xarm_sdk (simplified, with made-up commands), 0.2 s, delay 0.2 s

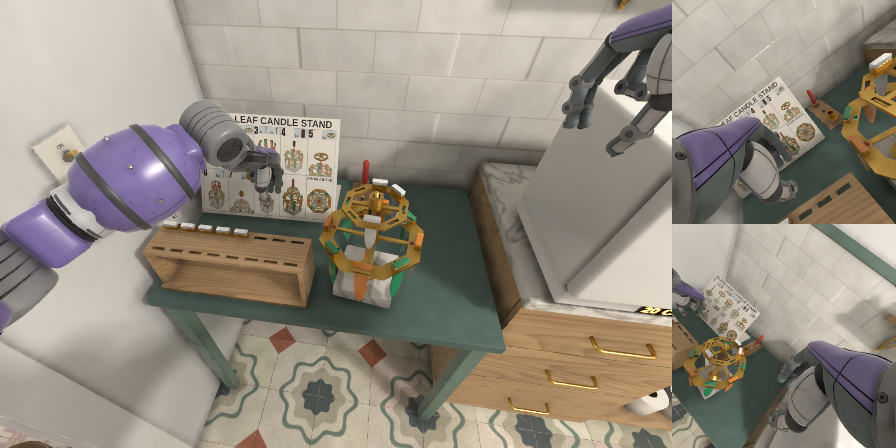R 459 -221 1243, 0 0 -100, 97 25 0, 41, tips 15 19 124, 23 75 125, 7 75 126, -10 40 66. L 589 218 995, 1 0 -100, -100 3 -1, 27, tips 15 -26 124, 24 -68 126, 7 -68 125, -10 -40 66. Base. Camera 123 12 1400, 70 10 -71, 14 -99 0
right.set_servo_cartesian([459.5, -221.0, 1242.8, -180.0, -0.2, 104.3])
right.set_gripper_position(364)
right.move_thumb(14.8, 18.5, 124.2)
right.move_index(23.4, 74.7, 125.4)
right.move_middle(6.6, 74.5, 125.6)
right.move_ring(-10.0, 40.2, 66.1)
left.set_servo_cartesian([588.9, 218.3, 994.5, -179.3, 0.1, -91.8])
left.set_gripper_position(240)
left.move_thumb(15.1, -25.8, 124.4)
left.move_index(23.9, -67.9, 125.6)
left.move_middle(6.8, -68.0, 125.1)
left.move_ring(-10.2, -40.4, 65.8)
base.move(0.0, 0.0, 0.0)

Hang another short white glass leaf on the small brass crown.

right.set_servo_cartesian([459.7, -221.1, 1242.7, -179.9, -0.1, 104.3])
right.move_thumb(14.8, 18.0, 124.2)
right.move_index(23.3, 74.9, 125.3)
right.move_middle(6.5, 74.3, 125.6)
right.move_ring(-10.0, 40.2, 66.2)
left.set_servo_cartesian([571.9, 288.6, 941.6, -179.8, -0.1, -90.5])
left.move_thumb(15.2, -25.7, 124.4)
left.move_index(23.9, -67.7, 125.6)
left.move_middle(6.7, -68.1, 125.5)
left.move_ring(-10.2, -40.5, 65.1)
